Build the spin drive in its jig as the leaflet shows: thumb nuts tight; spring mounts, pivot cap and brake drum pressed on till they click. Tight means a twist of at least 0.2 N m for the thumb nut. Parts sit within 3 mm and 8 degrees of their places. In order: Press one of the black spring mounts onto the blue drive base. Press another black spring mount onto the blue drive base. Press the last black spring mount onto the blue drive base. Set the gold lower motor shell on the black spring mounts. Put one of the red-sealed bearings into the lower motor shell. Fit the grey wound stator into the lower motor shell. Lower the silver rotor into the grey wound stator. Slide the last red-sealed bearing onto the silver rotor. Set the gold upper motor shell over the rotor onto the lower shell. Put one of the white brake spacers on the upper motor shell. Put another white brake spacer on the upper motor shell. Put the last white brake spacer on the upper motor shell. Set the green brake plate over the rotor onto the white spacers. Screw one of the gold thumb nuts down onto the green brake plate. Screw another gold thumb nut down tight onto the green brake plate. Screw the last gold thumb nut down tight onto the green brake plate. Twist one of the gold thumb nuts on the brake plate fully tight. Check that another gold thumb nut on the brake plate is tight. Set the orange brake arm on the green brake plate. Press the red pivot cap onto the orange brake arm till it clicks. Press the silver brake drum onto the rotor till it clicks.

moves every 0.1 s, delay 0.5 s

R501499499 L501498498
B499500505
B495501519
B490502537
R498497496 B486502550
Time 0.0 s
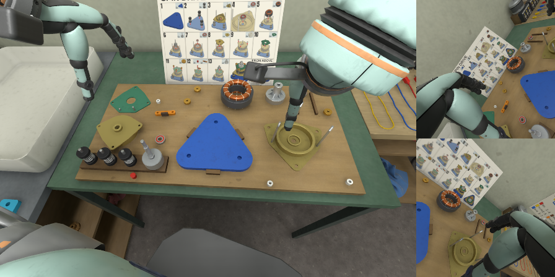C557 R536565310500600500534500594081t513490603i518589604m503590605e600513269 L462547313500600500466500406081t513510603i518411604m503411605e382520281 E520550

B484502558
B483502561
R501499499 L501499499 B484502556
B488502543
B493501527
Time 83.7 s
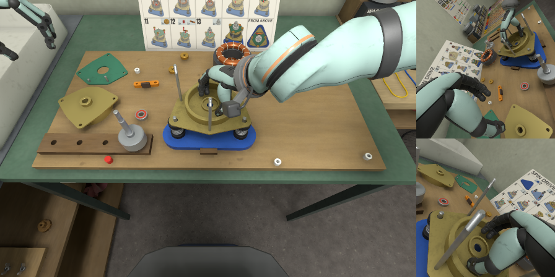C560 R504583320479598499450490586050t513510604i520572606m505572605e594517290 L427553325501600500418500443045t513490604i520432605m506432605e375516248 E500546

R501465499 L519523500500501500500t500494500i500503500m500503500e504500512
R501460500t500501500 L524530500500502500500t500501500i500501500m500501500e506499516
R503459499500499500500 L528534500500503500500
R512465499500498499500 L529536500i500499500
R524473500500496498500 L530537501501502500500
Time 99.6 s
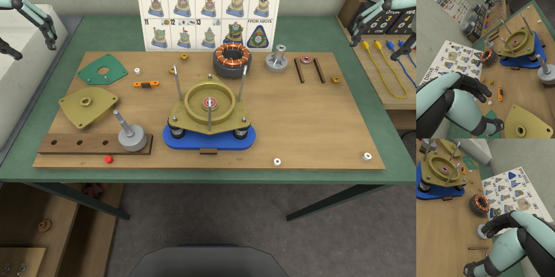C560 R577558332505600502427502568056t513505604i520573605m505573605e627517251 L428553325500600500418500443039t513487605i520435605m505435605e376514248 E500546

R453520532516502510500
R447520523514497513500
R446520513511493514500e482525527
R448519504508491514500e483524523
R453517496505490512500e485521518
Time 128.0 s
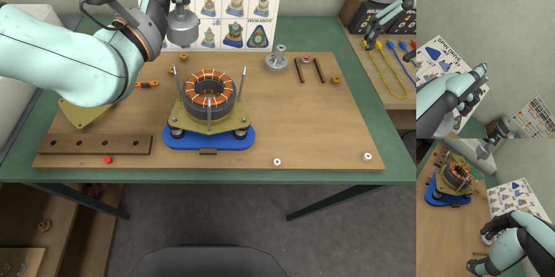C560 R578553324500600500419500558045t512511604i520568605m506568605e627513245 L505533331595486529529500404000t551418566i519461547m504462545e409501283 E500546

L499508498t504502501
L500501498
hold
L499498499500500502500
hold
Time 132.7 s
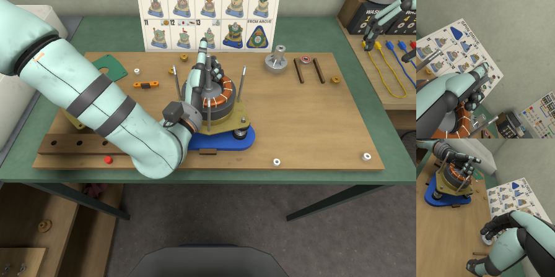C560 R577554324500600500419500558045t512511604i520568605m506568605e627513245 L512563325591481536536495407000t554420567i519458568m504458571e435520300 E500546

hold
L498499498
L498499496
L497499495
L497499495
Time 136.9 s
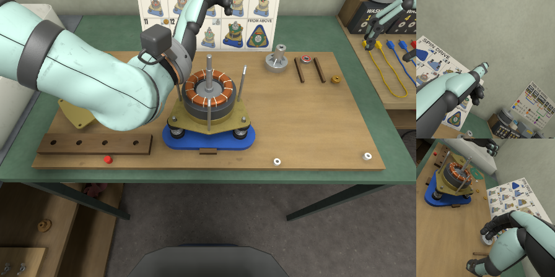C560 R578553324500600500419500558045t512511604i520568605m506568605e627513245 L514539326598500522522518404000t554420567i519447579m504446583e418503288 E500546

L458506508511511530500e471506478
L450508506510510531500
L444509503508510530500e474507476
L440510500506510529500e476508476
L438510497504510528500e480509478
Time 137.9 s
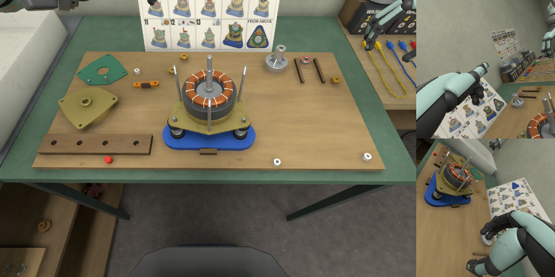C560 R578553324500600500419500558045t512511604i520568605m506568605e627513245 L477547335556583506446541426000t554420567i519447579m504446583e387507266 E500546

L461503489498505514500
L470501490498504510500
L480500492498503507500
L490499496499502504500
L497499498
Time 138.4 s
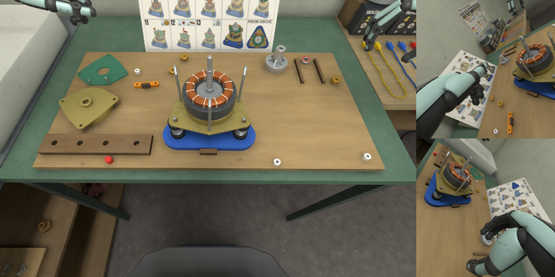C560 R578554324500600500419500558045t512511604i520568605m506568605e627513245 L442552330517599503423515439000t554420567i519447579m504446583e378512253 E500546

hold
hold
hold
hold
hold
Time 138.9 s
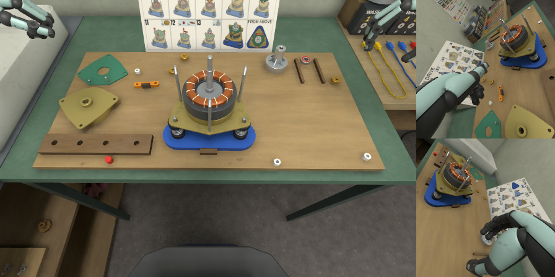C560 R578553324500600500419500558045t512511604i520568605m506568605e627513245 L427554326500600500417500444000t554420567i519447579m504446583e376513248 E500546

L502498499
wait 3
R500503504500502500500t500503500i500497500m500497500
R500508511500505500500t501507500
R499514520500508500500t500502500i500498500m500498500
R499520527500511500500t500506500i500497500m500497500
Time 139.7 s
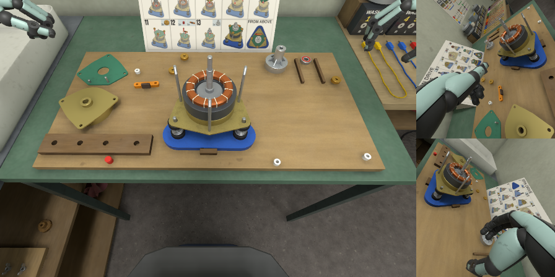C560 R578554324500600500419500558045t512511604i520568605m506568605e627513245 L427554326500600500417500444000t554420567i519447579m504446583e376513249 E500546

R500525533500514499500t500499500i500500501m500499500
R500529538501516499500
R499530539501517500500i500501500
R499530539501517500500e479500535
R500529539502517500500e476501536
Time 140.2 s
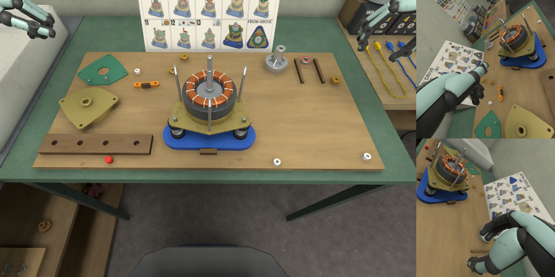C560 R577558329500600500423500564038t513515604i520565605m506566605e626513249 L427554326500600500417500444000t554420567i519447579m504446583e376513249 E500546

R500529540502517499500
R499530540502517499500
R499530539501517500500
R500526535501515500500
R500522530502513499500
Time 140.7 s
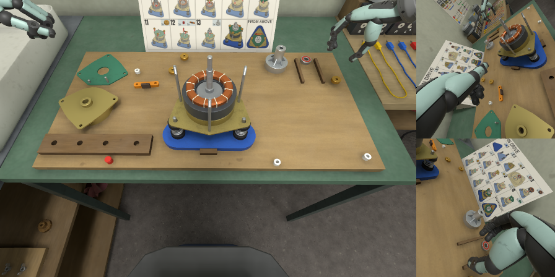C560 R577574350500600498445501583038t513514604i520565605m506565605e617512266 L427553326500600500417500444000t554420567i519447579m504446583e376513248 E500546

R500516523502510499500 L500498498
R500510514501507500500
R500504506501504500500
hold
R500499499
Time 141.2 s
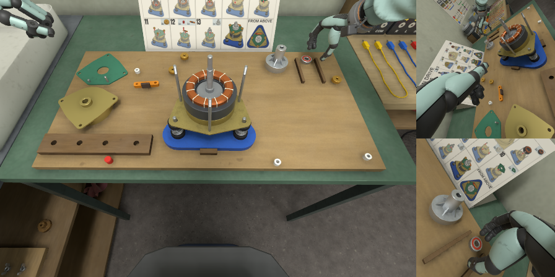C560 R577590371499600498473502596039t513514604i520565605m506565605e603518284 L427553326500600500417500444000t554420567i519447579m504446583e376513248 E500546

R500499499
hold
R501504499
R502510499501500500500
R502512499
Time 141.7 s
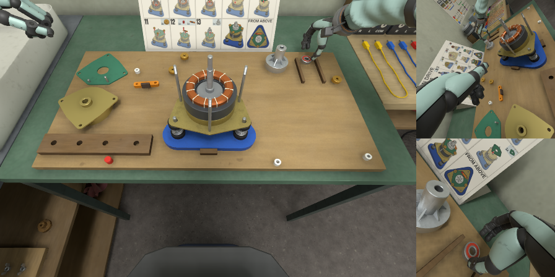C560 R577596379500600499484501599039t513514604i520565605m506565605e597522290 L427553325500600500417500444000t554420567i519447579m504446583e376513248 E500546

R501511498
R500506498
hold
hold
Rt500502500i500497500m500497500
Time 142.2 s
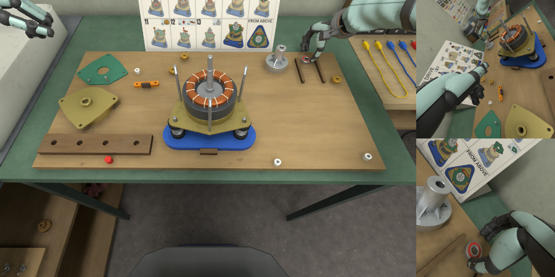C560 R578599379500600500484500599039t513514604i520565605m506565605e597524291 L427553326500600500417500444000t554420567i519447579m504446583e376513248 E500546

Rt500505500i500495500m500495500
hold
Rt500504500i500495500m500495500
Rt500504500i500495500m500495500
Ri500495500m500495500
Rt500499500i500495500m499500500
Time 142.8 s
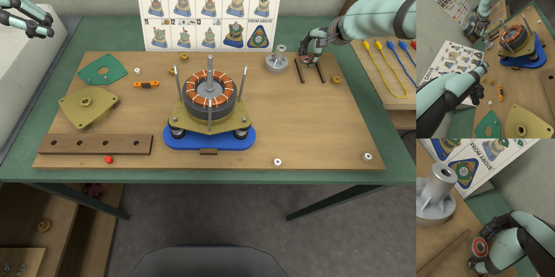C560 R578602379500600500484500599038t513514604i520565605m506564605e597526291 L427553326500600500417500444000t554420567i519447579m504446583e376513248 E500546

Rt500504499i500498499m499498499
Rt501510498i499497499m500496498
Rt501516497i499495498m500494498
Rt501514497
R501499499t501514497i499493498m500494498
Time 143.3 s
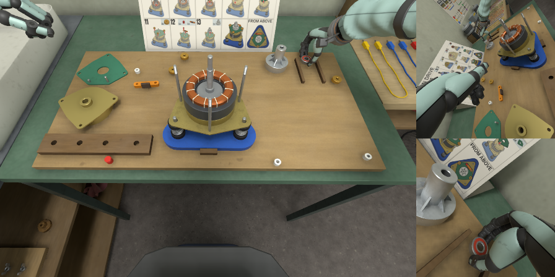C560 R578602379500600500484500599028t513518604i520558606m506558605e597526291 L427553326500600500417500444000t554420567i519447579m504446583e376513248 E500546

Rt501511498i499494499
Rt500509498i499495499m500496499
hold
R500498498
R500491498
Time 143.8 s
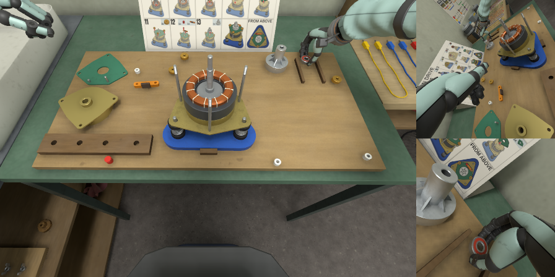C560 R578602379500600500484500599026t513519604i520558605m505557605e597526291 L427553326500600500417500444000t554420567i519447579m504446583e376513248 E500546

R500482499
R499469498
R498458497500499500500
R496451495
R494447493500499500500
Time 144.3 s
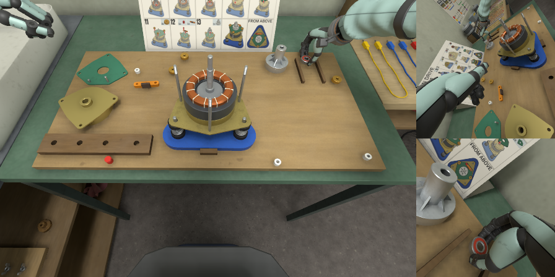C560 R578602379500600500484500599026t513519604i520558605m506557605e597526291 L427553326500600500417500444000t554420567i519447579m504446583e376513248 E500546

R491446492500498500500t501510498m500495498e498477491
R488447489t501512498i500494499m499494498
R482450485500499500500t501513497i500493498m499493498
R477454481500498500500
R471461476m500494498
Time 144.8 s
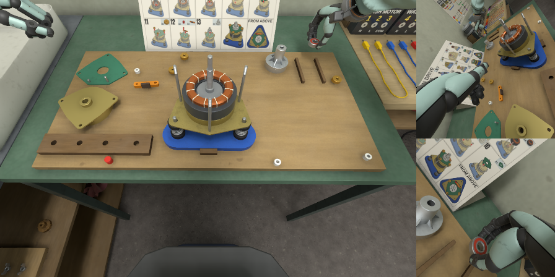C560 R577585379500600500483500599026t513519604i520558605m506557605e599518287 L427553325500600500417500444000t554420567i519447579m504446583e376513248 E500546

R465469472499498500500
R461479469499497500500
R459486467500497500500
R458492466500498500500
R457496466499498500500e493493498
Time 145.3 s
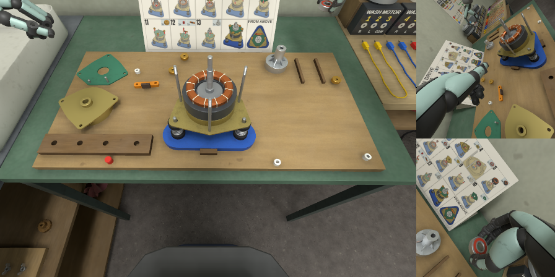C560 R569557372500600501480499598025t513519604i521557605m505556605e599504280 L427553326500600500417500444000t554420567i519447579m504446583e376513248 E500546

R457499466499497500500
R457500467499497501500
R457499466499497501500e486492503
R457499465500497500500e484493504
R457500465e478489502
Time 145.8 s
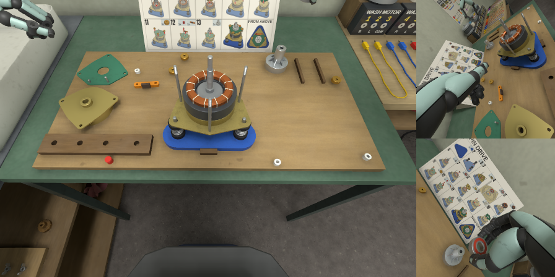C560 R547547356501600502476499597025t513519604i521557605m505556605e596492273 L427553326500600500417500444000t554420567i519447579m504446583e376513248 E500546

R459501467499498501500
R462501470499497501500e478495506
R467503473e480498507
R478505481500498500500e484498505
R488506489
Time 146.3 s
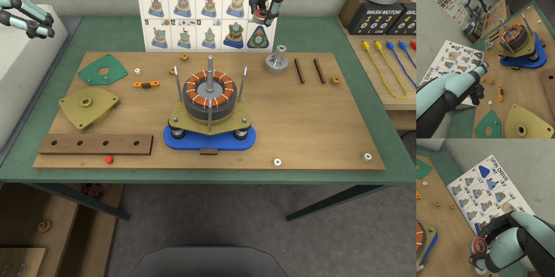C560 R523547338501600501471499596025t513519604i521557605m505556605e590487272 L427553326500600500417500444000t554420567i519447579m504446583e376513248 E500546

R496504494t501511497i499495499m500495498
Rt501509498i499496499m500496499
R501499499500500501500
hold
R501498499
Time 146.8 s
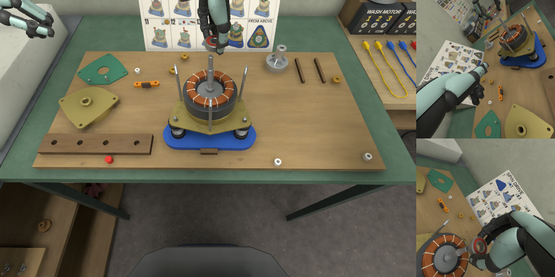C560 R504549323501600501468499595025t513519604i521557605m505556605e578483273 L427553326500600500417500444000t554420567i519447579m504446583e377513248 E500546

hold
hold
R502498499
hold
R502499499
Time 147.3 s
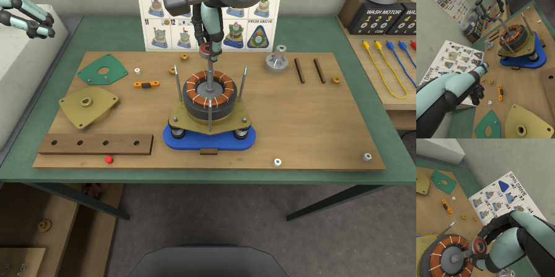C560 R502551322500600501467499594026t513519604i520557605m505557605e577483274 L427553326500600500417500444000t554420567i519447579m504446583e376513248 E500546

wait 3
R502500499
R502502500
R502502500
R501501499
R501502499
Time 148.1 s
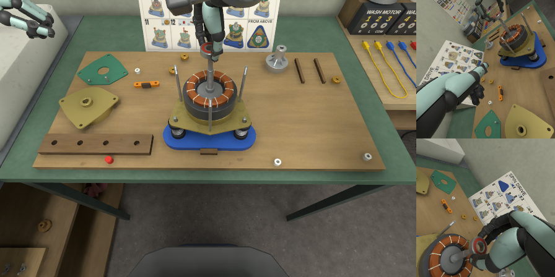C560 R503551322500600501467499594026t513519604i520557605m505557605e577483274 L427553326500600500417500444000t554420567i519447579m504446583e376513248 E500546

R501504499
hold
R501500498
hold
hold
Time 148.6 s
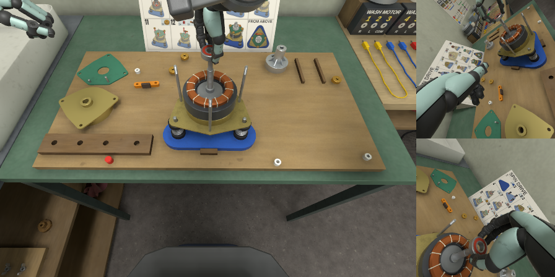C560 R503552322500600501467499594026t513519604i520557605m505557605e577484274 L427553326500600500417500444000t554420567i519447579m504446583e376513248 E500546

R501506499
R501514499500500499500
R501521499501500498500
R501524499
R501523499501500499500
R501520498
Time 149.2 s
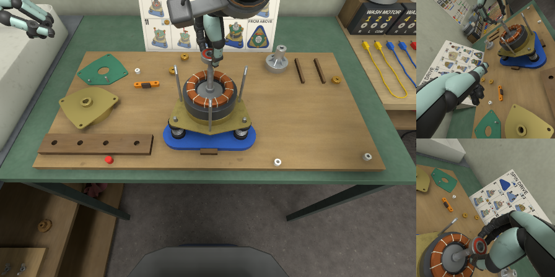C560 R503554322500600501467499594026t513519604i520557605m505557605e577484275 L427553326500600500417500444000t554420567i519447579m504446583e376513248 E500546

R501514498
R501509499t501507499i499496500m500496499
R501504499t500502500i500499500m500499500
Rt500499500i500501500m500501500
Rt500499500
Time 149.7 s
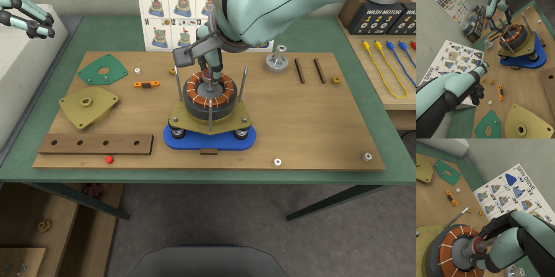C560 R503565322503600502467499594026t513519604i520557605m505557605e574487279 L427553326500600500417500444000t554420567i519447579m504446583e376513248 E500546

Rt500498500i500502500m500502500
Rt500498500i500503500m500503500
Rt500495500i500505500m500507500
Rt500497500i500505500
hold
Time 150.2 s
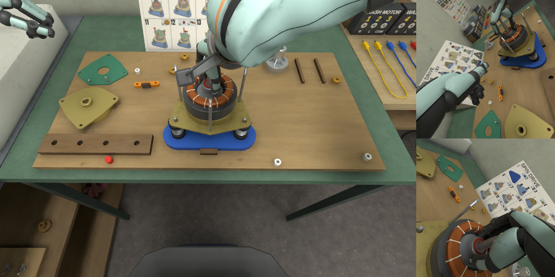C560 R503570322503600502467499594027t513518604i520558605m505557606e572489282 L427553326500600500417500444000t554420567i519447579m504446583e376513248 E500546

hold
hold
hold
Lt502502501i500500502
Lt510517512i500495515m500497506
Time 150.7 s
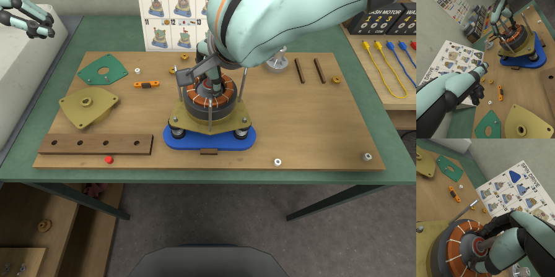C560 R503570322503600502467499594038t513514604i520564605m505564605e572489282 L427553326500600500417500444000t554420567i519447579m504446583e376513248 E500546

Lt506543527i500481525m500487515
Lt483567535i501468522m501476519
Lt452574526i501472511m501471515
Lt457553512
Lt469530500i500493498m500487502
Lt488513497i500497499m500493501
Lt493506498
hold
